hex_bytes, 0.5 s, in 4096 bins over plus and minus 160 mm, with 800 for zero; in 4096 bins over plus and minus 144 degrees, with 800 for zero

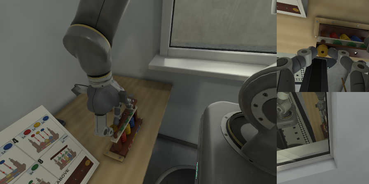R -103 339 276, 0 100 0, 29 0 96, 20, tips 0 -24 175, 30 95 176, 0 20 177, -30 95 177. Base. Camera 511, -3 59 81, 100 5 0

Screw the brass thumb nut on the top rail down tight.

7FF8027FF80280099EF65800800800800800800800800800800800800800800800
